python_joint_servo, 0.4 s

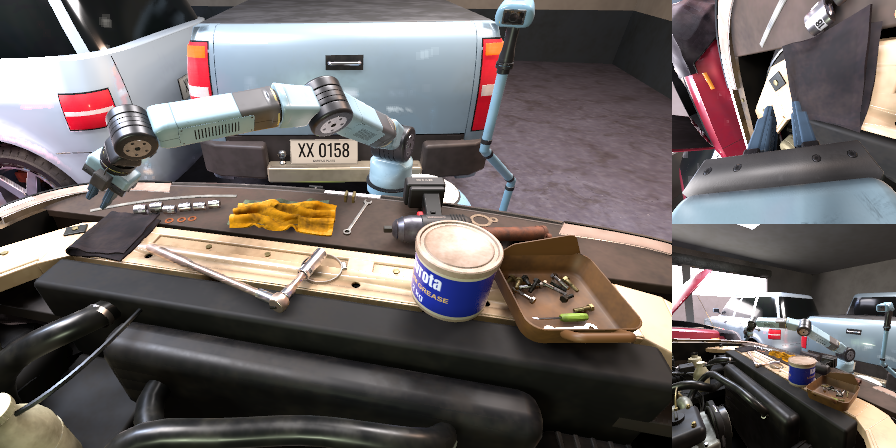R joints -28 56 -49 46 9 59 -42, 1104 59 115, 47 -46 -75, -54 53 -66, 24. Camera 1043 972 562, -44 -68 -59, -84 55 -1
arm.servo_j([-0.486, 0.980, -0.849, 0.800, 0.159, 1.032, -0.732])
arm.gripper.move(0.024)

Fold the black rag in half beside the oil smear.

arm.servo_j([-0.614, 0.875, -0.889, 0.949, 0.161, 1.066, -0.738])
